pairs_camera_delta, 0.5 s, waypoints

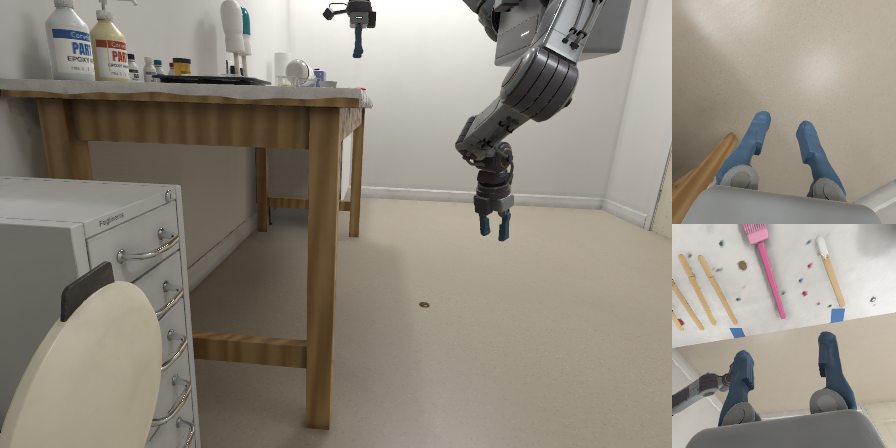R 60 -471 1105, -2 96 27, 1 -27 96, 72. L 358 17 917, 18 89 41, 56 25 -79, 30. Base. Camera 765, 3 -96 -28

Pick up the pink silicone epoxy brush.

R: position x=-90 y=+30 z=+6 rotation rx=+0.3 ry=-0.6 rz=+0.8 | L: position x=+0 y=+0 z=+0 rotation rx=+0.0 ry=+0.0 rz=-0.1
